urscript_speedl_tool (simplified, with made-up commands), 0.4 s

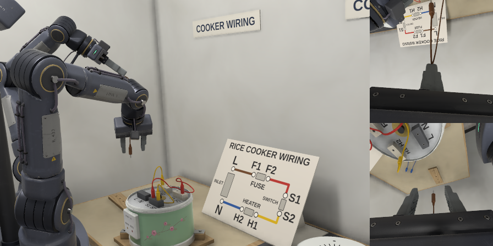R -185 287 1236, -14 82 55, -97 0 -25, 50. L -208 47 1298, 74 64 19, -25 0 97, 0. Base. Camera 606, -1 17 98, 100 7 0

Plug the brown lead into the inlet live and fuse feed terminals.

right: speedl(in_tool([0.000, 0.000, 0.000, 0.00, 0.00, 0.00]), a=5)
right: rq_move(138)
left: speedl(in_tool([-0.001, 0.002, 0.000, 0.00, 0.00, 0.00]), a=5)
left: rq_move(255)
set_base([0.000, 0.000, 0.000])
